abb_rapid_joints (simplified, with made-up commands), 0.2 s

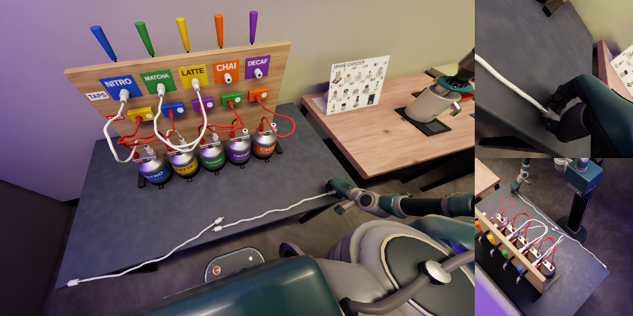R joints 79 97 -147 98 120 22 -42, 264 -524 16, 5 -19 -98, 100 0 5, 11, tips 15 34 124, 23 61 125, 6 60 125, -10 40 60, -21 40 54. Torso joints 732. Base. Head -16 56. Camera 118 -25 722, 54 -15 -83, -28 -96 0
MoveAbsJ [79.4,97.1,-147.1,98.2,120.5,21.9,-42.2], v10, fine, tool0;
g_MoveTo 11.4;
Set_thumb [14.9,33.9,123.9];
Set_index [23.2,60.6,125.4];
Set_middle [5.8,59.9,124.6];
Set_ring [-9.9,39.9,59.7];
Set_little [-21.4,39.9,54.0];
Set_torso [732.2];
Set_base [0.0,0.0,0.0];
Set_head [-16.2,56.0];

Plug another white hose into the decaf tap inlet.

MoveAbsJ [79.2,96.7,-147.5,97.9,120.8,21.9,-42.3], v20, fine, tool0;
g_MoveTo 0.2;
Set_thumb [18.3,63.4,110.4];
Set_index [21.1,44.1,119.4];
Set_middle [5.8,45.8,117.6];
Set_ring [-10.0,40.5,57.9];
Set_little [-21.4,40.9,52.0];
